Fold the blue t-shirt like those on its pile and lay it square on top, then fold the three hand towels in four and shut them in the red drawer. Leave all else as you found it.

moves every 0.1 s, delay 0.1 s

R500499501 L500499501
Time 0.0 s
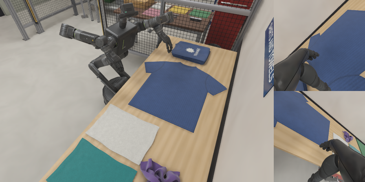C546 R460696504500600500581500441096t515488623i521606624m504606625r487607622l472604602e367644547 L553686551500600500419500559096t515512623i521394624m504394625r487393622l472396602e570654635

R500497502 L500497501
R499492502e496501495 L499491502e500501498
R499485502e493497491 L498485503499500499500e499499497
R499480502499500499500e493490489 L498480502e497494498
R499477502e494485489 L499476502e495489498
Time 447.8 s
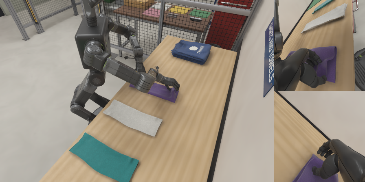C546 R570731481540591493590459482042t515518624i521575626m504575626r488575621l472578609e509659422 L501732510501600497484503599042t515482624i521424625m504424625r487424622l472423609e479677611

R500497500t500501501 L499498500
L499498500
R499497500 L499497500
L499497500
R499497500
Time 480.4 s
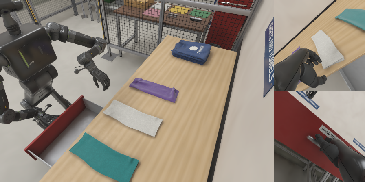C546 R345780429567565465557424469000t565595580i524579605m505584611r486577606l463600604e290710402 L437699452500600500413500549042t515482624i521425625m504424625r488424622l472422609e425669541

R493499503e492499503
R493499503500500500500r501500500e493499503
R493499502
R494499502500500500500
R494499503
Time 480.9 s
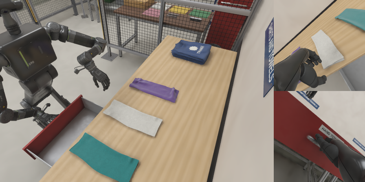C546 R342780430566566465558425468000t565595580i524579605m505584611r487577606l463600604e286710403 L437699452500600500413500549042t515482624i521425625m504424625r488424622l472422609e425669541

R493499503
R493499503500500500500
R494499503
R494499503
R493499504
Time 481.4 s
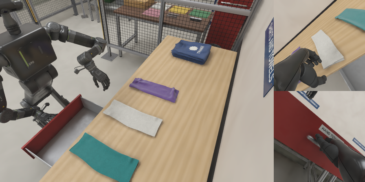C546 R339780431566567465558425468000t565595580i524579605m505584611r487578606l463600604e285710404 L437699452500600500413500549042t515482624i521425625m504424625r488424622l472422609e425669541

R493499504501500500500
R493499503
R493499503500500500500
R493499503
R494499503500500500500e493499503
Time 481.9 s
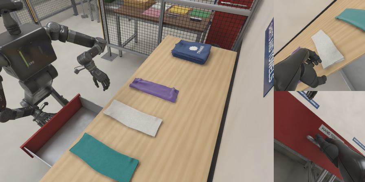C546 R336780433565567465559426468000t565595580i524579605m505584611r487578606l463600604e283710405 L437699452500600500413500549042t515482624i521425625m504424625r488424622l472422609e425669541

R494499503e491499503
R493499503500500500500e492499503
R493499503e494499503
R494499503500500500500
R494499503
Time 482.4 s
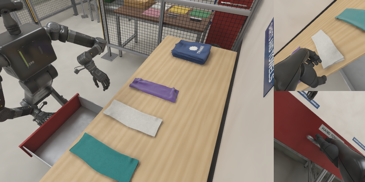C546 R333780435565568465559426467000t565595580i524579605m505584611r487578606l463600604e280710406 L437699452500600500413500549042t515482624i521425625m504424625r488424622l472422609e425669541

R494499503500500500500
R493499503
R493499503500500500500
R493499503
R494499503501500500500
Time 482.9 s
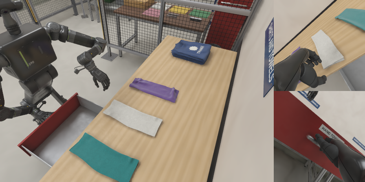C546 R331780436564568465560427467000t565595580i524579605m505584611r487578606l463600604e279710407 L437699452500600500413500549042t515482624i521425625m504424625r488424622l472422609e425669541

R494499503
R493499503r499499500
R493499503500500500500e493499504
R494499503e492498504
R494499502500500500500
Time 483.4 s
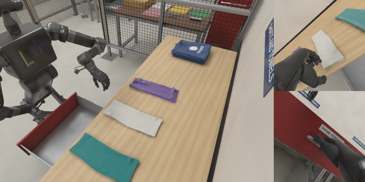C546 R328780438564569466560428467000t565595580i524579605m505584611r486577606l463600604e277709408 L437699452500600500413500549042t515482624i521425625m504424625r488424622l472422609e425669541

R494499503
R494499503500500500500
R495499502
hold
hold
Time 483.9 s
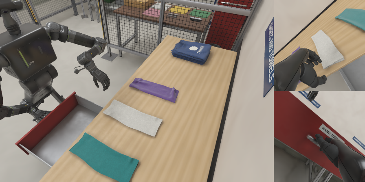C546 R326780439564569466561428467000t565595580i524579605m505584611r486577606l463600604e275709410 L437699452500600500413500549042t515482624i521425625m504424625r488424622l472422609e425669541

R500488498 Lt500501500i500499500m500499500r500499500l500499500
R500477496499500500500e489492483 Lt500507500i500493500m500493500r500493500l501495500
R496473491499500500500r501500499e481487480 L501499499t500513500i500488500m500488500r500487500l500488500
R491474486i500502500r501501500e479484478 L502499499t500517500i500484500m500484500r500484500l500487499
R490474482500500500500 L502500498t500515500i500486500m500486500r500486500l500489498
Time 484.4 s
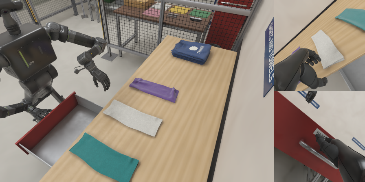C546 R324772436563570466562428467000t565595580i523578605m505584611r487577606l463600604e270706404 L437699452500600500413500549059t515490624i521416625m504416625r487415622l472413609e425669541

R489473479r500501500 L503500498l500493497
R488473478501500500500 L503500498l500495498
R486473477501500501500 L503500498
R486473477 L503500499
R487475478 L503500499
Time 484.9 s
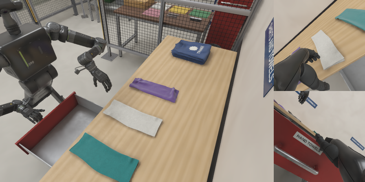C546 R317757425562571467563430466000t565595580i523580605m505584611r487578606l463600604e262695389 L438699451500600500413500549083t515503624i521404625m504404625r487404622l472403606e425669540

R490479480500500501500 L504500498
R495483482501500501500 L505500498
R505486481501500501500 L506500497
R516488477 L507501496
R527490472500500501500 L508501494
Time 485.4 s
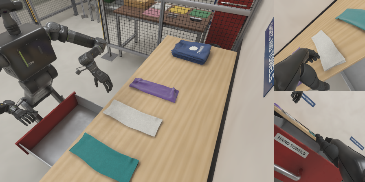C546 R315748414560573468564431465000t565595580i523580605m505584611r487578606l463600604e259684378 L440699450500600500413500549083t515503624i521404625m504404625r487404622l472403606e425669540

R534491469e512485478 L508502493
R539491470501500501500e514486479 L509502493
R540490472501500501500 L510502494
R539488475501500502500 L510502494
R537487479502500503500 L509502493
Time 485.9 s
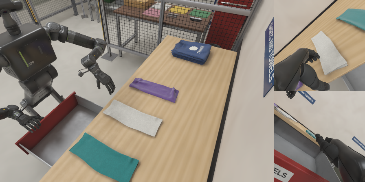C546 R334743399559574468565433465000t565595580i523580605m505584611r487578606l463600604e264676367 L444700446500600500413500549083t515503624i521404625m504404625r487404622l472403606e426669537

R536485481502500504500 L509501493499500499500
R535483482502500505500 L510502493
R536481483503500505500 L510502493499499499500
R536480483503500505500 L510503493
R536480483503500505500e512488489 L511503493500500498500
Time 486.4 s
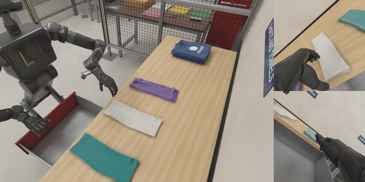C546 R353735389552581472571441461000t565595580i523580605m505584611r487578606l463600604e269669360 L449702442501600499412501548083t515503624i521404625m504404625r487404622l472403606e426669533

R535480483503500505500e514489490 L511503493500500498500
R535480484503500505500e514491491 L511503493
R535481485502500506500 L510504493499500499500
R535482485502500505500 L510503493
R536483484503500505500 L510503493499499499500
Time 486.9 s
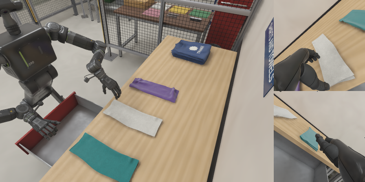C546 R372726380543587476577451459000t565595580i523580605m505584611r487578606l463600604e276664355 L455704438503600498412504548083t515503624i521404625m504404625r487404622l472403606e426670529

R536485484503500505500 L511503493
R535487485503500505500 L511504493499500499500
R534489485503500506500 L511504494
R535489486503500506500e528498495 L510503494499500499500
R535490487503500506500e530497495 L510503494
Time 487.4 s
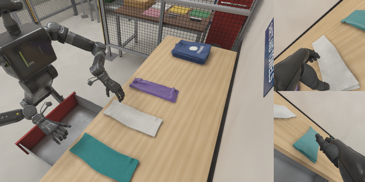C546 R391719371534592482581461456000t565595580i523580605m505584611r487578606l463600604e286664352 L461706434504600497412505548083t515503624i521404625m504404625r487404622l472403606e426670525

R535491488503500506500 L510504494500500498500
R534491489504500506500 L510504495
R535490489503500506500 L510503495499500499500
R534492489503500506500 L510503495e501497494
R532493491503500506500 L509504495
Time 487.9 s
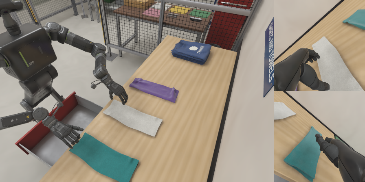C546 R409716364523597488585474454000t565595580i523580605m505584611r487578606l463600604e303663351 L467709430506600497412507547083t515503624i521404625m504404625r487404622l472403606e426670521

R531493491503500505500 L509504495499500499500
R531494491503500505500 L508505495
R530495492502500505500e533495506 L508504496
R530495493502500505500e533493507 L508503496
R528496493502501504500e531494508 L508503496500500499500
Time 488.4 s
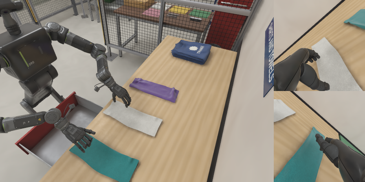C546 R426713360512599493587486453000t565595580i523580605m505584611r487578606l463600604e320661353 L472711427507600496412507547083t515503624i521404625m504404625r487404622l472403606e426670518

R525497493502501504500 L507503496
R515497496 L504502498
R505497499
hold
hold
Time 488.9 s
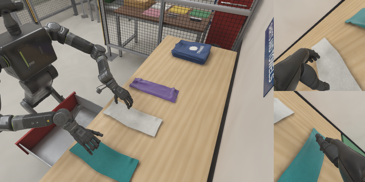C546 R435713357507600496588492452000t565595580i523580605m505584611r487578606l463600604e331659356 L475713425507600496412508548083t515503624i521404625m504404625r487404622l472403606e426669515

hold
L500499501
R499499502
L500498501
hold
hold
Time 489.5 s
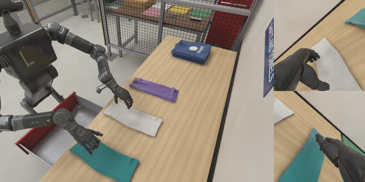C546 R434713357508600496588491452000t565595580i523580605m505584611r487578606l463600604e331659356 L475713425507600496412508548083t515503624i521404625m504404625r487404622l472403606e426669515

hold
Rt502498502i500501502
Rt511480513i499506511m500503503r500502502
Rt506449533i498515519m500508508r500508508l502501500
Rt480421541i498525514m500514511r500518514l505502500
Rt443414531i498517507m499518510r501521512l507503499
Rr501517507l507503498
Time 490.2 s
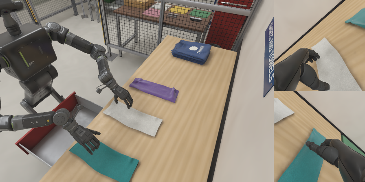C546 R434713357508600496588491452030t572550610i522598623m505593619r487587615l465601604e331659356 L475713425507600496412508548083t515503624i521404625m504404625r487404622l472403606e426669515

Rt465467499
Rt488487497m500502501r500504501
Rt495495498r500503500
R503500499t498507501i500496501m500494500r500495500l500498502 L503500499t500501500i500499500m500499500r500499500l500499500
R509502494501500501500t499507501m500495500r500495500l500497502 L509502496
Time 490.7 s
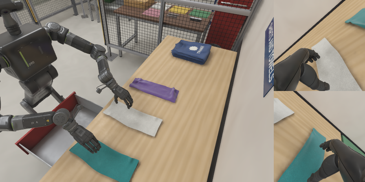C546 R434713357508600496588491452096t516488623i521606624m504606625r488606622l472604602e331659356 L475713425507600496412508548083t515503624i521404625m504404625r487404622l472403606e426669515

R514504491501499502500t500507501i500495501m500495500r500495500 L514505492500499501500m500499500
R516506489i500495500m500495500r500496500 L516507491500499502500
R515509489501500501500 L516508491501500502500
R514510489501500502500 L515509492501500501500
R513510490501500502500 L513511493500500501500
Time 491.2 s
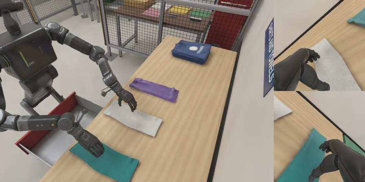C546 R441716352505600498588495453087t515496624i521597625m504598625r488598622l472601604e338660360 L482716421505600498412505547085t515504624i521403625m504403625r487403622l472404606e425668507

R511512492 L511512495500500502500
R509514494500500501500t499498499i500498500m500499500l500497501 L510513496
R507515496t499500500i501500500m500500501l500497502 L507514497501500500500
R506515497m500501500 L505516498501500500500
R504517498500500500500t500501500i500501500m500501500 L504517498
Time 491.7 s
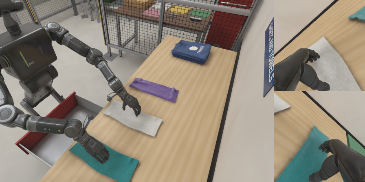C546 R447724348502600499588498453085t515496624i521596625m504597625r488598622l472599605e347661367 L488724418502600499412502547085t515504624i521403625m504403625r487403622l472404606e422666497

R502517499 L502517499
R501517500 L501517500
R500513500 L500513501
hold
hold
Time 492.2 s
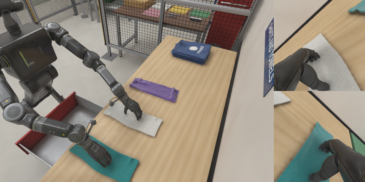C546 R449733347501600500588499453085t515497624i521597625m504598625r488598622l472598606e351665372 L490733417502600499412502547085t515504624i521403625m504403625r487403622l472404606e418667489

R499498502
hold
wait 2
R499498502 L498498502
hold
hold
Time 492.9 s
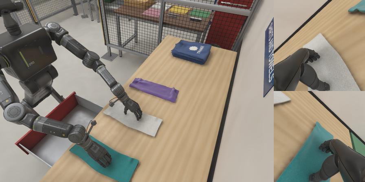C546 R449734347502600499588498453085t515497624i521597625m504598625r488598622l472598606e351665373 L489733417502600499412502547085t515504624i521403625m504403625r487403622l472404606e418667489

hold
hold
R499500501 L499500501
R499502501 L499502501
R499503501 L498503501
R499503501 L499503501
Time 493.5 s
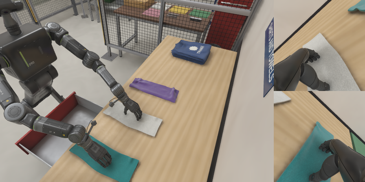C546 R449734347502600499588498453086t515497624i521597625m504598625r488598622l472598606e352665373 L489734417502600499412502547085t515504624i521403625m504403625r487403622l472404606e418667489

R499503501m500499500 L499504501
R499503501
R499504501 L498503501t501499500m500499500
hold
Rt500501500 L499503502
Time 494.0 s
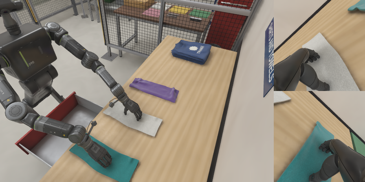C546 R449735347502600499588498453086t515496624i521597625m504597625r488598622l472598606e353666374 L489735417502600499412502547086t514504624i521403625m504403625r487403622l472404606e417667487

L499504502
R499504501i501501500 Lt502498501m501499500
Li501499500
hold
Rt500502500
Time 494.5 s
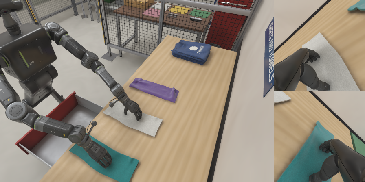C546 R449735347502600499588498453086t515496624i521597625m504597625r488598622l472598606e353666374 L489735417502600499412502547086t515504624i521403625m504403625r487403622l472404606e417666486

Rt500502501
hold
Rt500506501i500497500m500497500r500497500l500499500 Lt501497500i500502500m500503500r500502500l500503501
Ri500495500m500495500r500495500l500498501 Lt501495500i500505500m500505500r500504500l500505502
Rt500505500i500495500r500495500 Lt500495500m500505500l500505502
R498504501t500506500i500495500m500494500r500495500l500496502 Lt500494500i500505500m500506500r500504500l500506501
Ri500494500m500495500r500495500l501497501 Lt500493500i500505500m500505500r500504500l500504500
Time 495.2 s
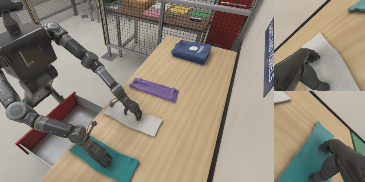C546 R449735347502600499588498453082t515496624i521593625m504594625r488593622l472597606e353666375 L490735417502600499412502547082t515503624i521406625m504406625r487406622l473410609e417666486

Rt501507500i500494500m500494500r500495500l501496502 Lt501493500i500505500m500505500r500504500
Rt501508500i500494500m500495500r500495500l500495502 L499504502t501492500i500506500m500505500r500504500l499499499
R498505501t501508501i500494501m500495501r500495500l500495501 Lt501492500i500506500m500505500r500505500l499497498
Rt500508501i500494501m500495501r500495500l500494501 Lt501492500i500506500m500505500l499497498
Ri500494500m500495500r500495500l500496500 Lt500492501i500506501m500505501r500505500l499492498
